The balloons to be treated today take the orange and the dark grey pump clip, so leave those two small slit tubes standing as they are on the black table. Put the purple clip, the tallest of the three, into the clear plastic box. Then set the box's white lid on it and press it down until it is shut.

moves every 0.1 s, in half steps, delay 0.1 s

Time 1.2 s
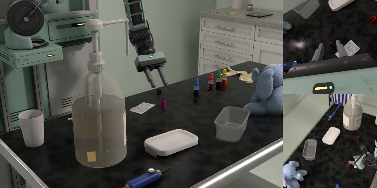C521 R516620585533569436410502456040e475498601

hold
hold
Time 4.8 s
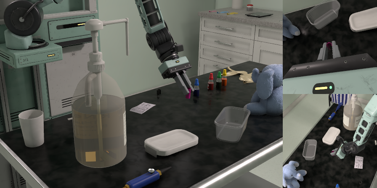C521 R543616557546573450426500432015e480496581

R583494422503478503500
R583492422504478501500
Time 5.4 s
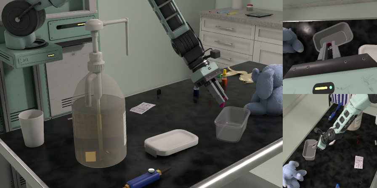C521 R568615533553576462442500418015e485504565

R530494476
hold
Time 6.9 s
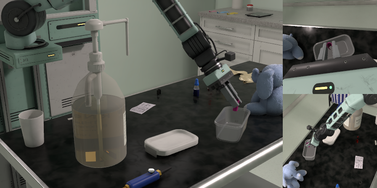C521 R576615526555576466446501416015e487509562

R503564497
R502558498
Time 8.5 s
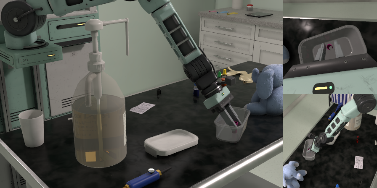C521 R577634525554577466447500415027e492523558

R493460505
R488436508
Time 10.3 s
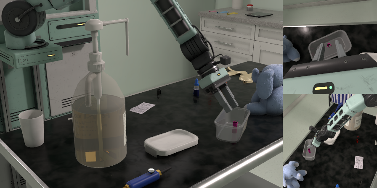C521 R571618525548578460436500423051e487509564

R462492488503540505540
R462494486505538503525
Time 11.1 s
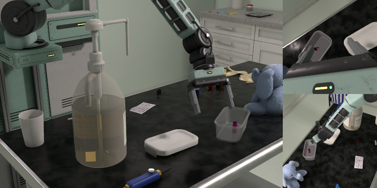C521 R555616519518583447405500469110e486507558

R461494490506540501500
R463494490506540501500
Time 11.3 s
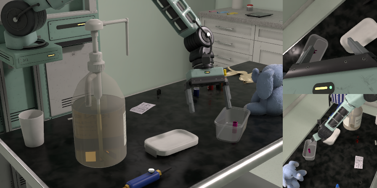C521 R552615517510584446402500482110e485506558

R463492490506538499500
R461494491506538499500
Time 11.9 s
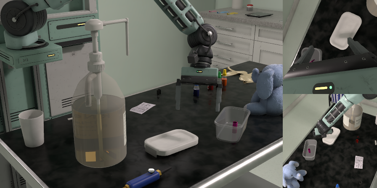C521 R541614514489587452403501524110e484506553

R465492492504540499500
R463494492507540497500
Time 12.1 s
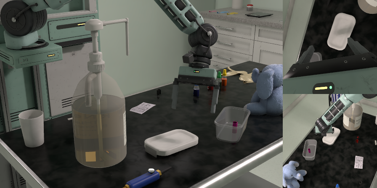C521 R537613513483588456407501537110e484506551

R462494494505538497500
R464492494505538497500
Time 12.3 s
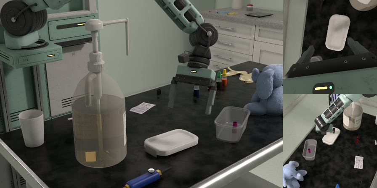C521 R534613512478589460413500550110e483505549

R464492494505540497500
R467494493505538497500
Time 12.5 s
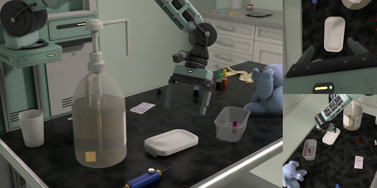C521 R530612512474590465421501561110e482504548

R471494494503534497500
R480496496502522498500
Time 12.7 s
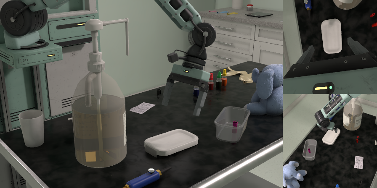C521 R527612511470591470430500571110e481503546

R492496500
R499498504500500500500
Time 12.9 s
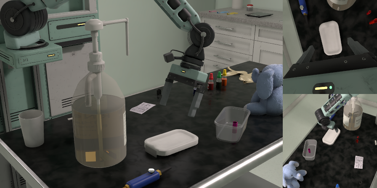C521 R524612510468591474437500578110e480503544

hold
hold
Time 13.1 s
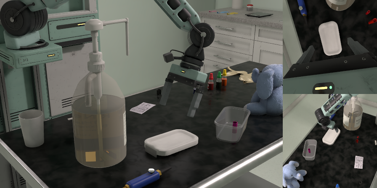C521 R524612510468591474437500578110e480503544

hold
hold
R490526492
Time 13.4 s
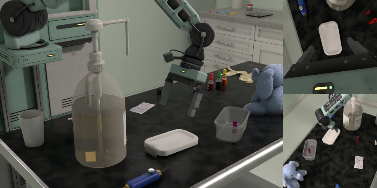C521 R524612510468591474437500578110e480503544

R481558484
R478584481
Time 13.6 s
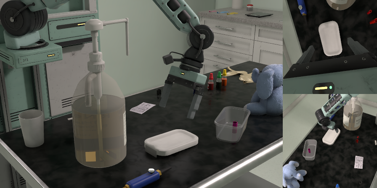C521 R523615509468591474437500578110e481504544

R483588486
R488580491
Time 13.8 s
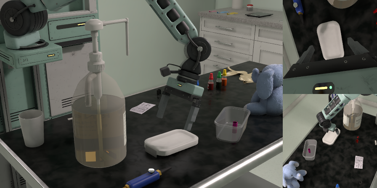C521 R522624507468591474437500577110e483508542

R493560496
R498544502
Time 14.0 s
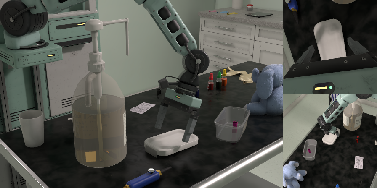C521 R521632506468591474437500578110e485514541

R500532502
R500518502
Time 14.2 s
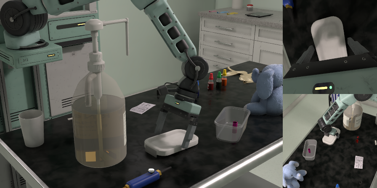C521 R520636506468591474437500578110e486517540

hold
R500498502
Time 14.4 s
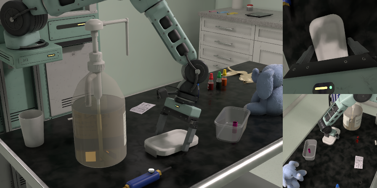C521 R520638506468591474437500578110e487519540

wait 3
R498498502500500500478
hold
hold
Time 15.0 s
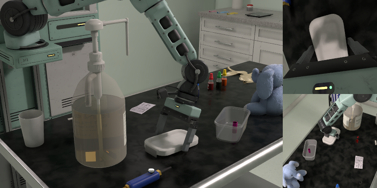C521 R520638506468591474437500578110e487519540

hold
hold
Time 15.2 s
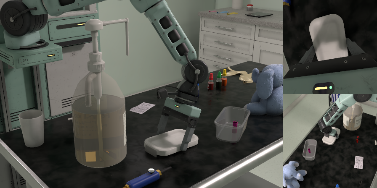C521 R520638506468591474437500578097e487519540

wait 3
R500464502500502498500
R501434504502508498500
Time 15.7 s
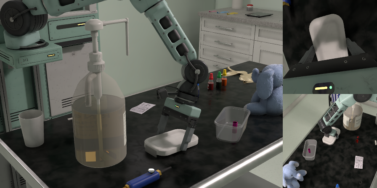C521 R520638506468591474437500578097e487519540

R505426507502520500500
R506446510502532500500
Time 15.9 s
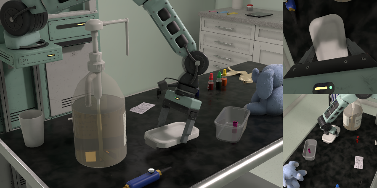C521 R521630506468592476440500580097e485514540

R508460510502540500500
R508470510504542501500
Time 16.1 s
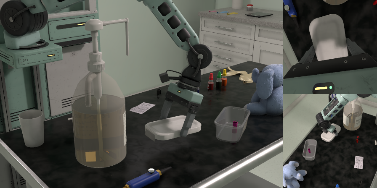C521 R522625507465592480450500587097e484512540

R508478510504540501500
R510480510502540498500
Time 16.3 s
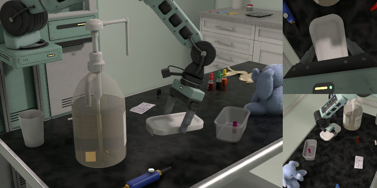C521 R523622508463592487464498593097e483513539

R512482513502540498500
R513482513502540498500
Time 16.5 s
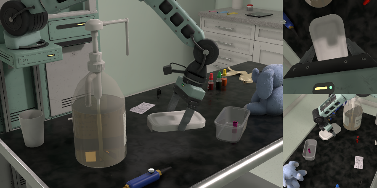C521 R524621509462592493477498597097e483513537

R515484514502542498500
R517486514502542498500
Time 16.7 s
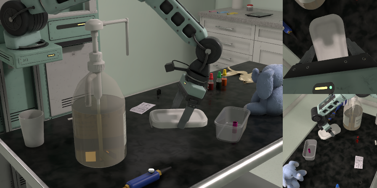C521 R525619510462592499491497600097e483514536

R517488514502540498500
R519488514503540497500
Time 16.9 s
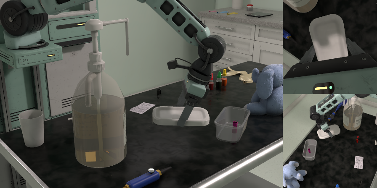C521 R527618511462592506506496600097e483516535

R521490515503540497500
R523490515502540498500
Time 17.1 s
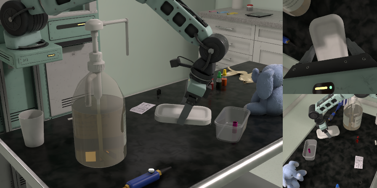C521 R529617513465593512520495598097e483517534

R525492518500540498500
R527494516501540496500
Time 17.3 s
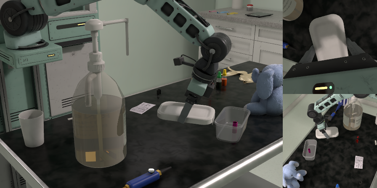C521 R532616514467593517533494594097e484518533

R527496516501540496500
R529496517500540498500
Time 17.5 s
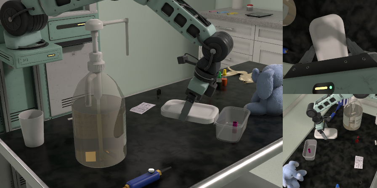C521 R535616516471593522546494589097e484519533

R531496517500542498500
R531496517501540496500
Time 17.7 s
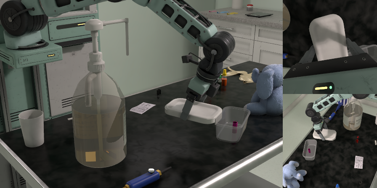C521 R538615517475593526558494581097e484520533

R530498515501540496500
R531498517501540496500
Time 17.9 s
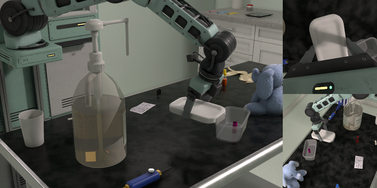C521 R541615519480593529569493572097e484521532

R532498515501540496500
R533498515498540498500
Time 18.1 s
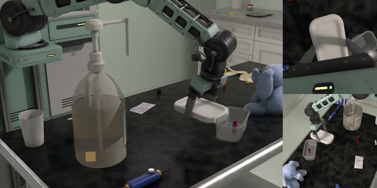C521 R545615520485594532579492561097e484521532

R532498515498540498500
R531498517499540496500
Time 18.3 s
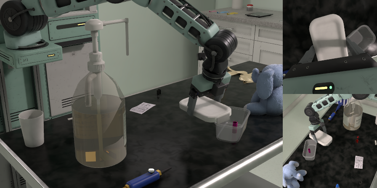C521 R548615522490594533587491549097e484521533

R532498515501542496500
R532498513498540498500
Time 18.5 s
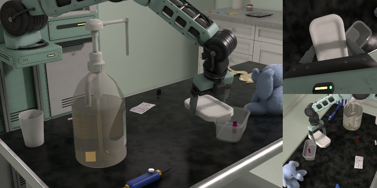C521 R551615523496594534593490536097e484520534

R532500513498540498500
R532498515498540498500
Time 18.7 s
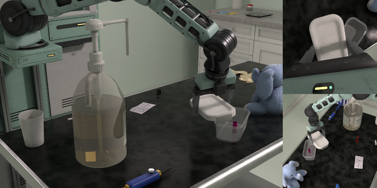C521 R555616524502594534597490523097e485520534

R530498513498540498500
R532500511497540497500
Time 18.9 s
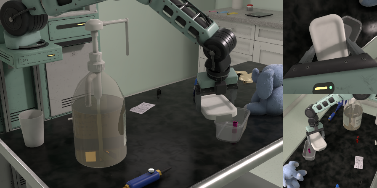C521 R558616526507594533599489509097e485519536

R532500513497540497500
R532500513498542498500
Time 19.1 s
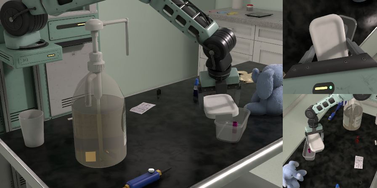C521 R561616527512594531599489495097e485519538

R530500511498542498500
R532502513497540497500
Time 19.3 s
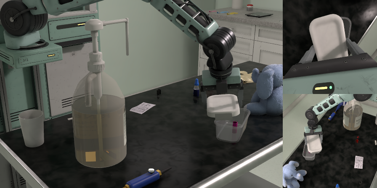C521 R565616528518594528597488480097e486518540

R536502514497536497500
R535502516498530500500
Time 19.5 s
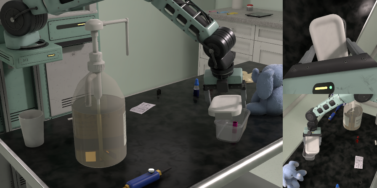C521 R568616529522595524593487467097e487518542

R525502509498518500500
hold
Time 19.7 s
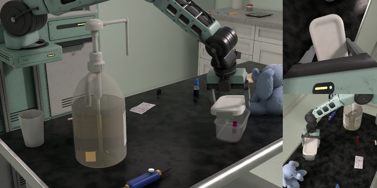C521 R572617530524595522590487458097e488519545

hold
hold
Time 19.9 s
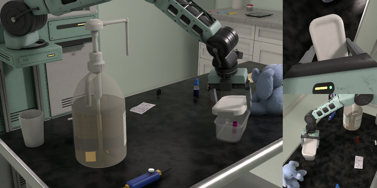C521 R572617530525595521589486457097e489520546

R500510502500502500500
R500524502
R498530502
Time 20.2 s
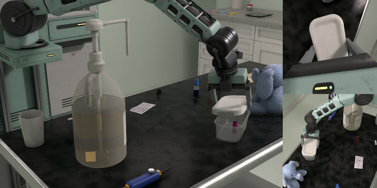C521 R572618530525595521589486457097e489520546

R498524500
R501512496
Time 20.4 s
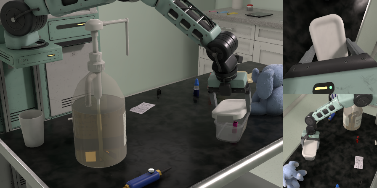C521 R572621530524595521589487456097e489523546

R502504490
R503500488
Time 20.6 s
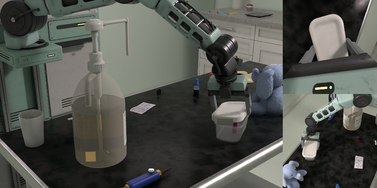C521 R573623530525595521589486456097e490524545

R503500488502500500500
R502500492503500503500
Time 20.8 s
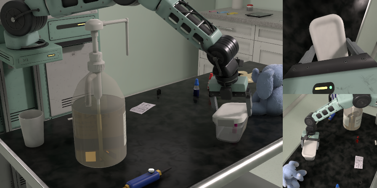C521 R573623529525595521589487456097e490525544

R501502494507500506500
R500506498510500508500
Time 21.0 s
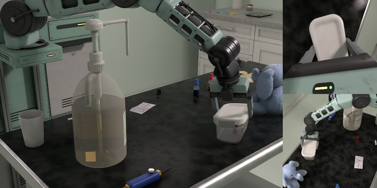C521 R573623527524595522589488456097e490527543

R500508500512500509500
R500510502512500509500
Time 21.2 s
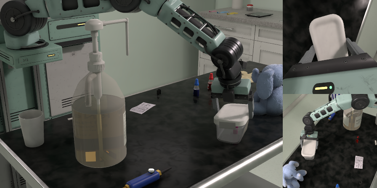C521 R574624527521594525589492456097e490531542

R500512502511500506500
R500510502507500504500
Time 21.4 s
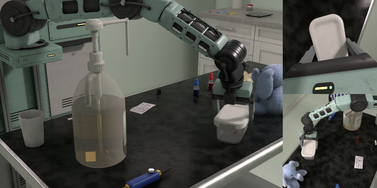C521 R574625527518594529589497456097e491537540

hold
hold
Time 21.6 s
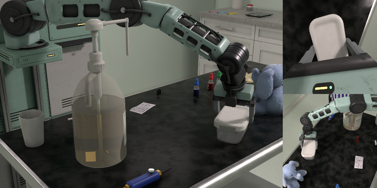C521 R574626527516593532590500455097e491541539

R498502502500500500500
hold
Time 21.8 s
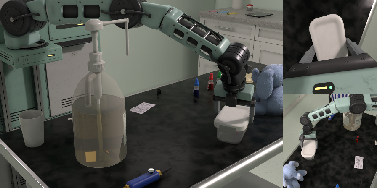C521 R574626527516593532590500455097e491541539

hold
R499508504
